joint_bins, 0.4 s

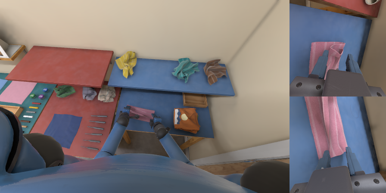R joints -32 -9 77 -22 -20 -41, 458 -16 843, 71 28 -65, 70 -12 71, 40. L joints -8 -9 79 -21 -27 108, 501 189 843, 71 6 -70, 70 -11 70, 45. Torso joints 842. Base. Camera 98 7 1753, 51 6 -86, 11 -99 0

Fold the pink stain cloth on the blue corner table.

127 125 133 129 125 127 108 128 125 134 130 126 125 123 128 128 128 128
